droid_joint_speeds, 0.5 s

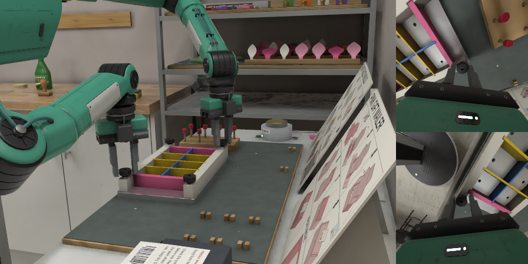R joints 41 11 -84 111 -138 101 143, 333 61 897, 0 0 -100, 78 63 0, 34. L joints 80 59 -116 107 73 -59 -163, 492 340 899, 0 0 -100, 61 79 0, 29. Torso joints 790. Base. Camera 800 -798 1231, -31 92 -25, 95 31 -4

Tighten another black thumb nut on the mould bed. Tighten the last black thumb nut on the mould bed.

[0.08, 0.01, -0.08, 0.01, 0.05, -0.07, -0.31, 0.66, -0.04, 0.00, 0.05, 0.00, -0.01, -0.02, 0.36, 0.66, 0.000, 0.000, 0.000, 0.000]
